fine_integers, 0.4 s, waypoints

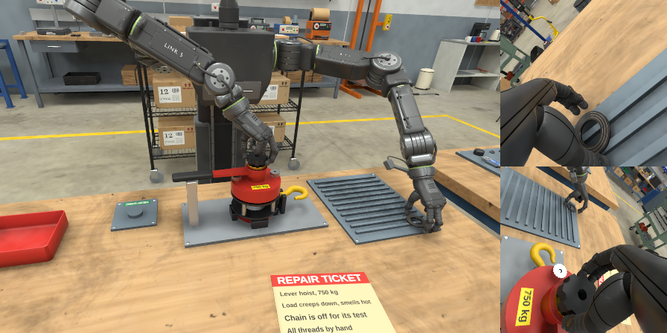R 463 -1 184, 0 -1 -100, 54 84 -1, 45, tips 11 10 104, 20 68 105, 5 68 105, -8 34 50, -18 33 45. L 593 419 23, 0 0 -100, -100 -1 0, 62, tips 13 -2 104, 20 -76 106, 5 -77 105, -8 -34 55, -18 -33 50. Base. Camera 1068 -187 508, -84 24 -49, 25 97 4
46282,-139,18351,8859,30140,-180,4545,1134,1028,10444,2040,6827,10543,494,6839,10508,-844,3397,5017,-1769,3303,4517,59331,41940,2298,-22270,22156,52,6151,1262,-228,10449,1970,-7608,10555,510,-7670,10493,-803,-3357,5517,-1775,-3291,5010,0,0,0

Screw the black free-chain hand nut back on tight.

46330,-141,18398,21595,22777,-58,3074,1399,3193,10090,1911,5655,10423,516,5698,10215,-844,3449,4804,-1793,3407,4325,59352,41858,2353,-22263,22148,62,6138,1240,-215,10465,1952,-7686,10506,513,-7654,10492,-805,-3360,5580,-1760,-3292,5021,8,2,-5
